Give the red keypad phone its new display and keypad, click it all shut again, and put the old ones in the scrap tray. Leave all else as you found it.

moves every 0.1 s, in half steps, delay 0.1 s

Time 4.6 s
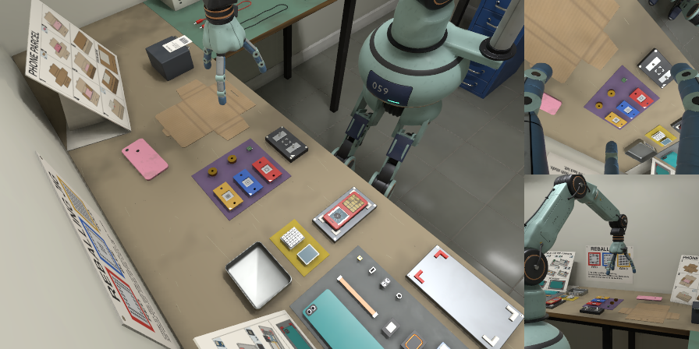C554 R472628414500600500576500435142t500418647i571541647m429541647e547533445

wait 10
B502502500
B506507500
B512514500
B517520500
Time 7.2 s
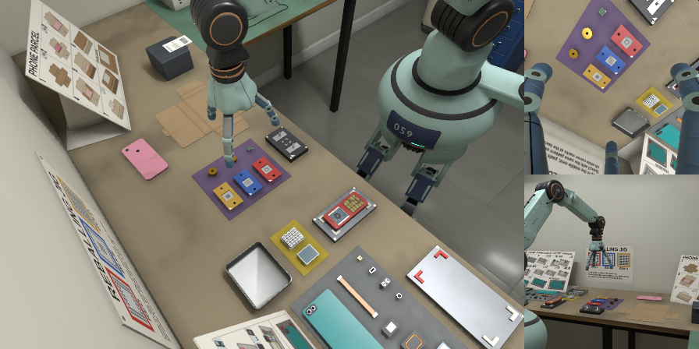C554 R478628368500600501576501435142t500418647i571541647m429541647e553533399

hold
hold
hold
R514508495500510500500t500504500i496498500m504498500
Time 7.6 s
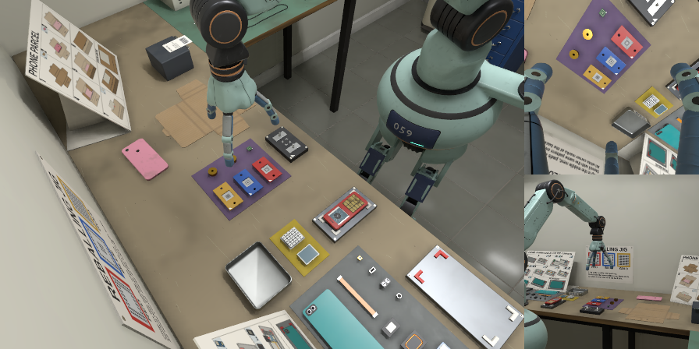C554 R478628369500600500576500435142t500418647i571541647m429541647e553533400

R529518493500522500500t500512500i490494500m510494500
R547526487500536500500i490494500m510494500
R558530482500544500500t500510499i491495499m509495499
R566536479500550500500t500506500i491495500m509495500
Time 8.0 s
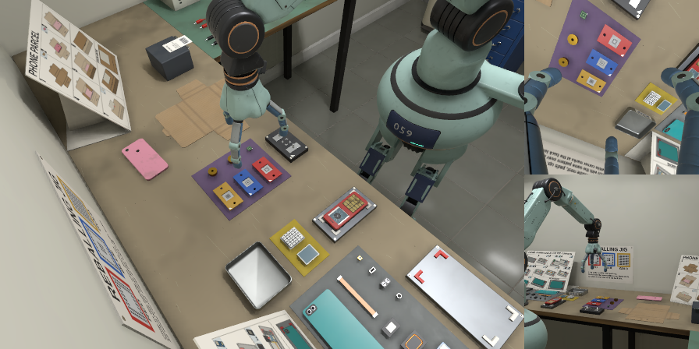C554 R486632367500600500561501421124t500430647i561535647m439535647e556531399

R568538479500552500500t500505500i490495500m510495500
R568540481500552498500t500505500i490494500m510494500
R570540481500554498500t500507500i490494500m510494500
R570538479500554500500t500508500i490494500m510494500
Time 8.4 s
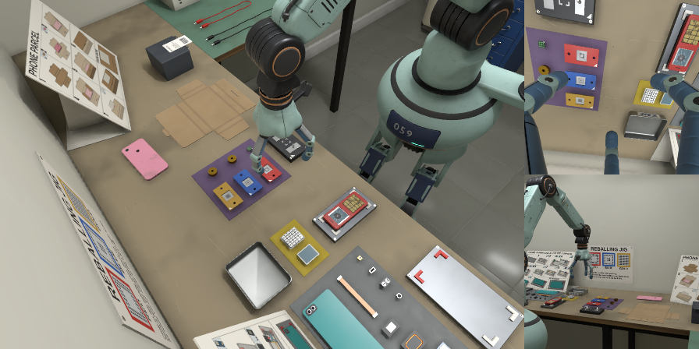C554 R503642362500600500521501402098t500438647i548527647m452527647e564527397

R570538479500554500500t500508500i490494499m510494499
R568538479500552500500t500508500i490494495m510494495
R568538481500552498500t500509500i496498499m504498499
R568538481500554498500t500509500i496498496m504498496
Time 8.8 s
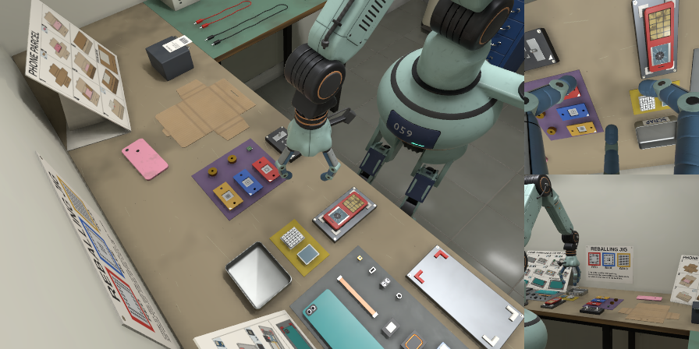C554 R516649358499600501486501401075t500447647i536521644m463521644e567526395

R568538479500554500500t500511495
R568538479498552500500t500503500i494497498m506497498
R570540481498554498500t500512498i485491493m516491493
R564536481500550498500t500503499i498498499m502498499
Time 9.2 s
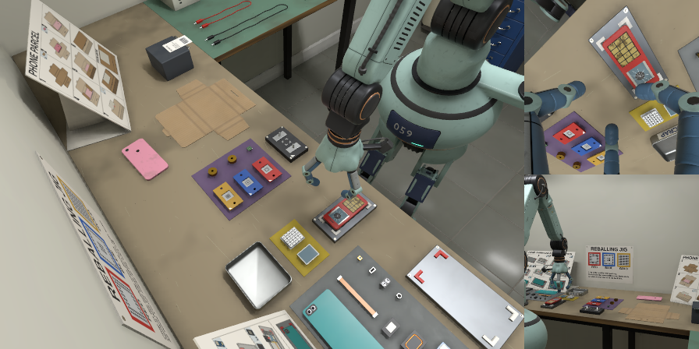C554 R531658354499600500448500414062t500457645i532519642m468519642e570526391

R558534482500546500500t500511496i492495497m508495497
R547528485500538500500t500498497i508505502m491505502
R533520491500526500500t500499500i501501500m499501500
R518512496498512498500t500495499i508505502m492505502
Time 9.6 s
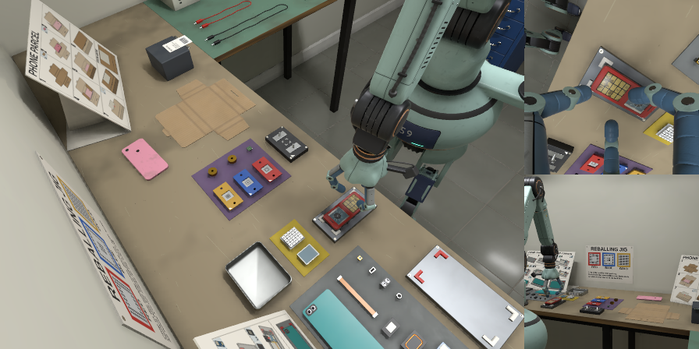C554 R544665350499600501423500436053t500463642i529517640m471517640e573528386

R506508499498504498500t500498499
R500504500
hold
hold
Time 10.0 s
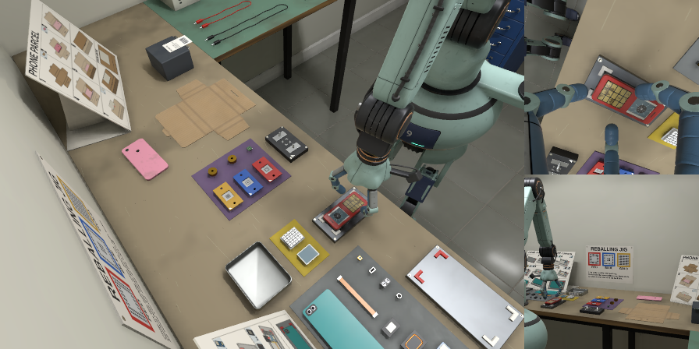C554 R545666350500600500422500437061t500461641i534519641m466519641e572528385

hold
R494524499
R490548499
R492544499
R496528500
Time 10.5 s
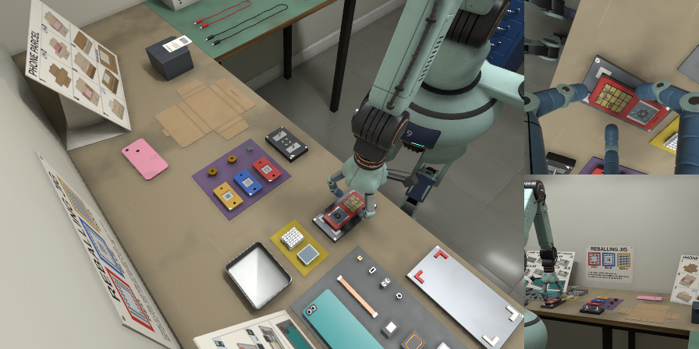C554 R543672350501600500422501437062t500461641i534520641m466520641e568533381

R500516502
R500510500
R500506500
hold
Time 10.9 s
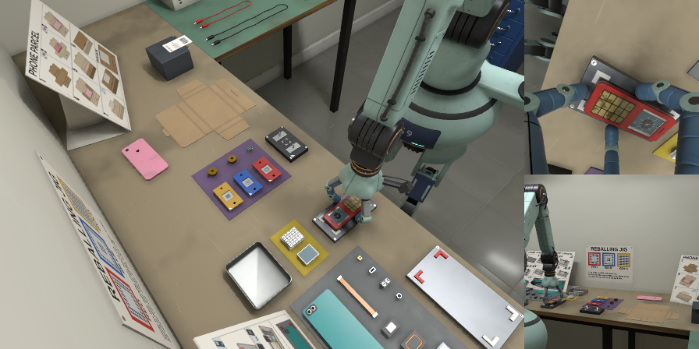C554 R543676350500600500422500437062t500461641i534520641m466520641e567534380

hold
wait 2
Rt500504496i496497494m504497494
Rt500506492
Rt500505494i496498494m504498494
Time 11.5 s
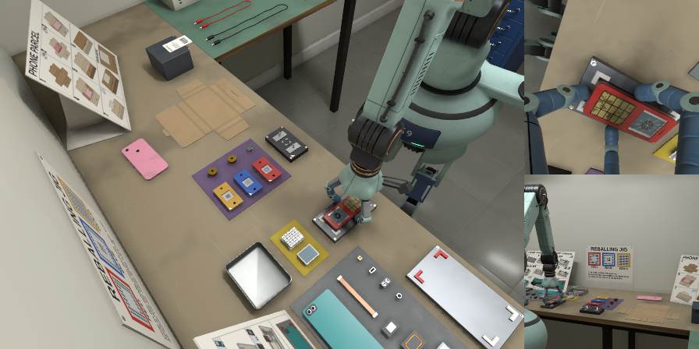C554 R543676350500600500422500437056t500464639i531518638m469518638e567535380

Rt500502498i496498496m504498496
Rt500500504i497498500m503498500
Rt500502503i493497499m507496499
Rt500506501i490495498m510495498
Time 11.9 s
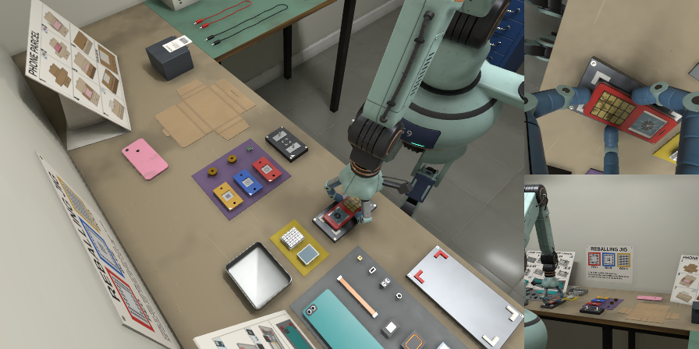C554 R543676350500600500422500437052t500465637i530516635m471516635e567535379

Rt500507499
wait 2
R500498500
R500494500t500506498
R500492500
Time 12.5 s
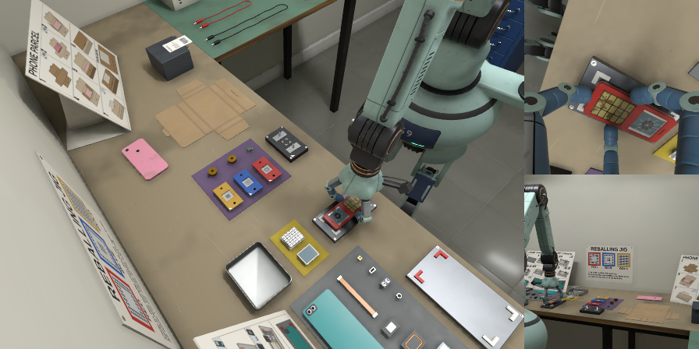C554 R543675350500600500422500437049t500467639i529515636m472515636e567534380

R500490500
R500486500
R500482500
hold
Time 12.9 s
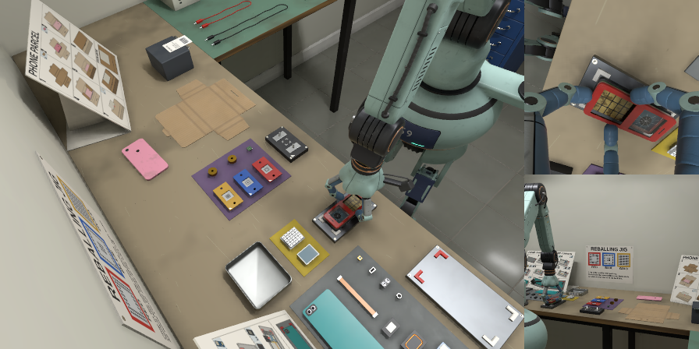C554 R543673350500600500422500437049t500467639i529515636m472515636e568533381

hold
R500500500
hold
R498498500
R493488509
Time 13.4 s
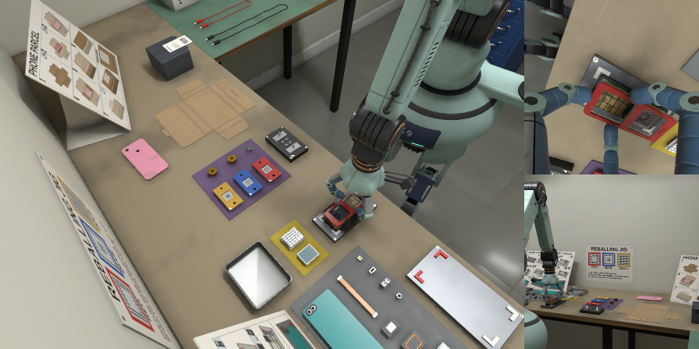C554 R543672350500600500422500437049t500467639i529515636m472515636e569532382

R486480520t500507497
R474486539
R460494558
R451500569
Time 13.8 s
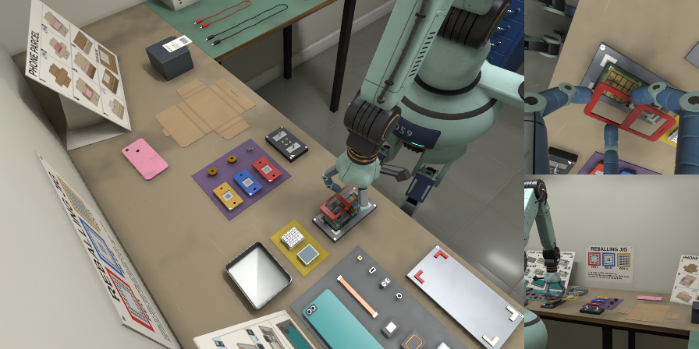C554 R539669356500600500422500437049t500468638i529516636m472516636e567530387

R449504571502500500500
R456516563
R463532552
R477540532
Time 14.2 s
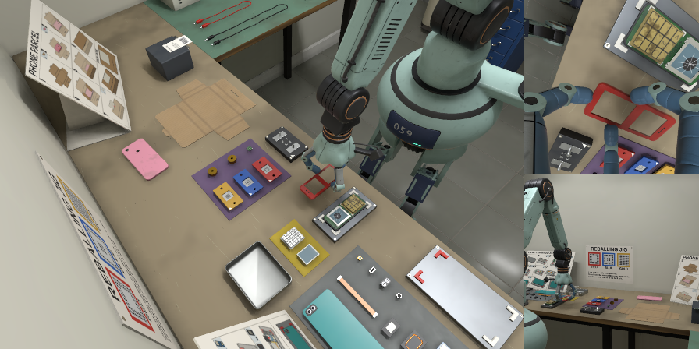C554 R529670369501600500422501437049t500468638i529516636m472516636e562530392

R491538513
R498528502
R500516500
R502510500i491497498m508496498
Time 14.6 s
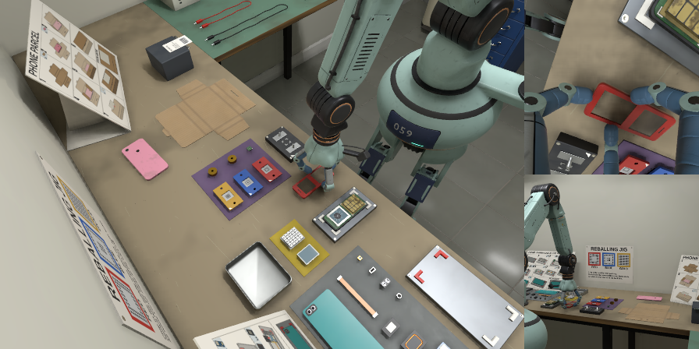C554 R526678373501600501422501437049t500468638i529516636m472516636e556536390

R502506500
hold
hold
Rt500504497i496498498m505498498
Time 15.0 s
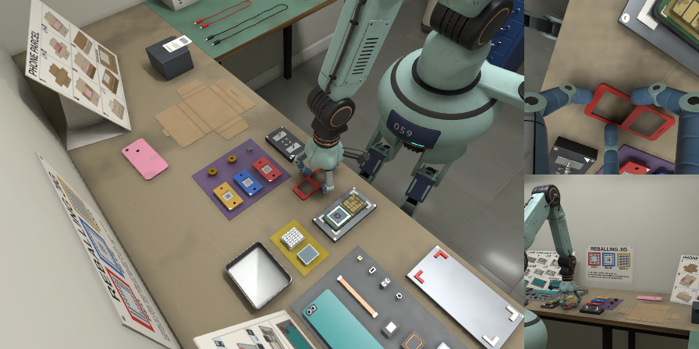C554 R526679373501600501422501437049t500468638i528516636m471516636e555536390

R500498500t500500499i500499500m501500500
R500496500t500497503i502501503m498501503
R500494500i502501505m497501505
R500494500
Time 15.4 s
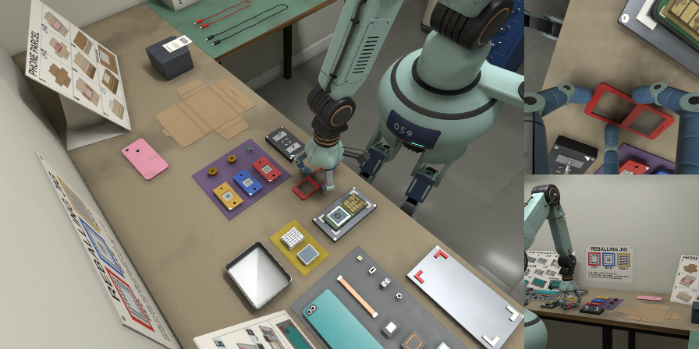C554 R526679373500600500422501437053t500466639i530517638m469517638e555536390

R500494500t500498502i501501501m499501501
Rt500498500i501501499
Rt500498499m499501499
Rt500498499i502501500
